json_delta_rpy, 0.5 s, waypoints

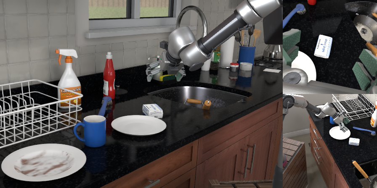R 774 339 194, 73 12 -68, 15 -99 -2, 112. Camera -555 592 498, 95 -12 -27, -12 -99 3

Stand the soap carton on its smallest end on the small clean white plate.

{"arm": {"position": {"x": 35.9, "y": 30.6, "z": -48.9}, "rotation": {"roll": -1.0, "pitch": -1.0, "yaw": 0.0}}}
